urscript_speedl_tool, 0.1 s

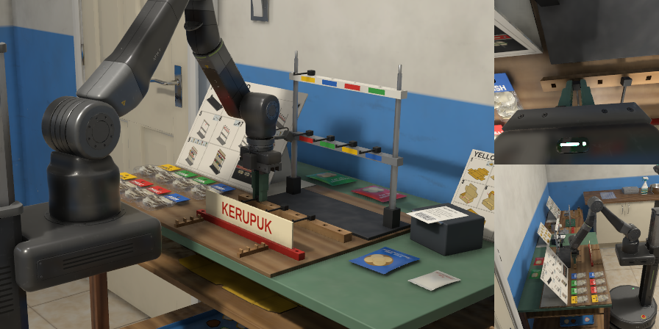R 36 573 1844, 0 100 0, 63 0 -78, 14. Base. Camera 617, 0 26 97, 100 -1 0

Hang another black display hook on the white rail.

speedl(in_tool([0.000, -0.003, -0.021, 0.00, 0.00, 0.00]), a=5)
rq_move(255)
set_base([0.000, 0.000, 0.00])
